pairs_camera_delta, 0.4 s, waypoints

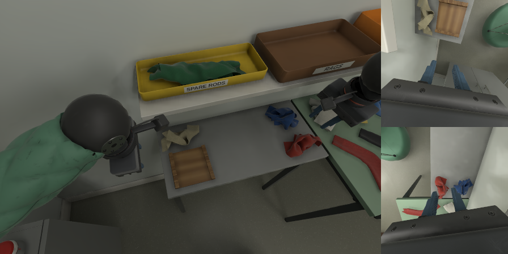R 383 -23 529, 0 40 92, -54 -77 34, 33. L -134 74 452, 0 37 93, 21 91 -36, 40. Base. Camera 748, -3 -52 -85

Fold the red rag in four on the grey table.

R: position x=+3 y=+50 z=+81 | L: position x=+2 y=+50 z=+81 rotation rx=+0.1 ry=+0.0 rz=+0.0 | base forward=+0 left=+0 turn_left=+0.0
